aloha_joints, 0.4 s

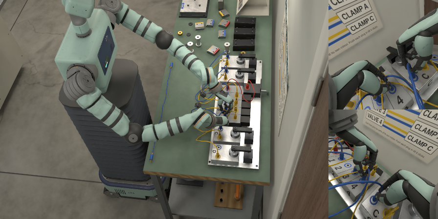R joints 37 20 -19 70 59 -69 32, 586 -138 96, -6 31 -95, 98 20 1, 0, tips 13 30 104, 13 48 105, 6 36 62. L joints 59 4 -47 45 48 -53 62, 600 -65 95, -4 -31 -95, -99 12 1, 1, tips 13 -30 105, 13 -50 105, 5 -37 63. Torso joints 383. Base. Camera 687 -1132 1615, -20 56 -80, 98 16 -13
[1.037, 0.066, -0.828, 0.784, 0.832, -0.932, 1.081, 0.01, 0.013, -0.030, 0.105, 0.013, -0.050, 0.105, 0.005, -0.037, 0.063, 0.651, 0.349, -0.327, 1.225, 1.035, -1.202, 0.554, 0.00, 0.013, 0.030, 0.104, 0.013, 0.048, 0.105, 0.006, 0.036, 0.062, 0.383, 0.000, 0.000, 0.000]

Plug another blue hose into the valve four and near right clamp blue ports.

[1.052, 0.033, -0.832, 0.687, 0.837, -0.864, 1.025, 0.00, 0.014, -0.037, 0.103, 0.015, -0.043, 0.103, 0.005, -0.037, 0.059, 0.656, 0.338, -0.331, 1.169, 1.029, -1.154, 0.509, 0.00, 0.014, 0.041, 0.101, 0.015, 0.037, 0.101, 0.006, 0.036, 0.057, 0.383, 0.000, 0.000, 0.000]
